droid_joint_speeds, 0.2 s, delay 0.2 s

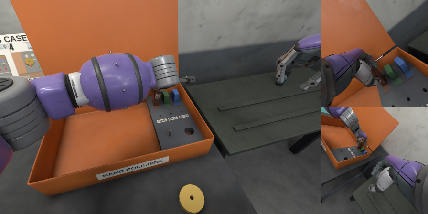R joints 148 97 -95 111 104 -77 -13, 415 -403 242, 0 0 -100, 88 48 0, 31, tips 15 24 125, 23 70 126, 6 69 125, -10 40 66. L joints 112 3 -92 78 33 -79 83, 630 -93 95, 22 4 -97, -98 -2 -22, 30, tips 16 -23 124, 25 -68 125, 7 -68 125, -10 -43 56. Torso joints 388. Base. Head -12 44. Camera 180 -17 452, 70 -15 -69, -21 -98 0

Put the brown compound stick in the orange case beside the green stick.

[0.00, 0.00, 0.00, 0.00, 0.00, 0.00, 0.00, 0.68, 0.000, 0.000, 0.000, 0.000, 0.000, 0.000, 0.000, 0.000, 0.000, 0.000, 0.000, 0.000, -0.03, 0.00, -0.02, -0.01, -0.03, 0.02, 0.02, 0.84, 0.000, 0.000, 0.000, 0.000, 0.000, 0.000, 0.000, 0.000, 0.000, 0.000, 0.000, 0.000, 0.000, 0.000, 0.000, 0.00, 0.00, 0.00]
